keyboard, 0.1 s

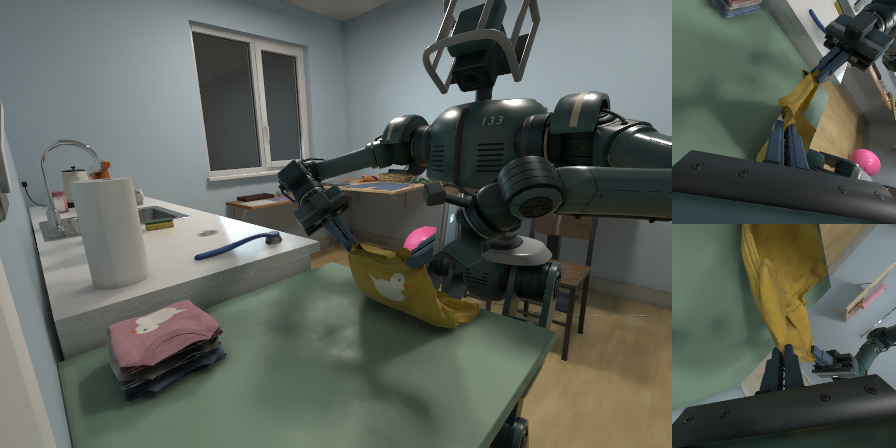R 18 186 630, 55 62 -56, 83 -47 30, 4. L 124 188 522, -54 61 57, 33 -47 82, 4. Base. Camera 1182, -1 23 97, 100 5 0

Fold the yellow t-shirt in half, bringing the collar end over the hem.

R> a7 f9 s7 i1 e1 l1 x4 L> a7 f8 s7 q1 l1 x4
